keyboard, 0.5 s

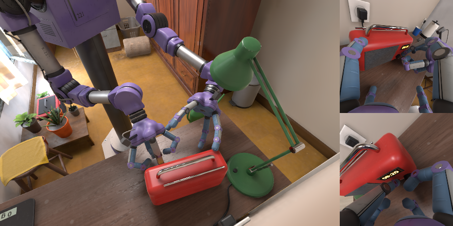R -49 567 251, 39 66 -63, -35 75 57, 13, tips 0 1 178, 34 0 132, 0 34 132, -34 0 132. L 55 522 348, -49 40 -78, -50 -86 -13, 195, tips 0 110 179, 110 0 179, 0 -110 179, -110 0 179. Camera 650, -3 75 66, 100 3 0

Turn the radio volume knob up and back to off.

R> d9 r1 w30 thumb 0 -3 2 L> index 0 1 1
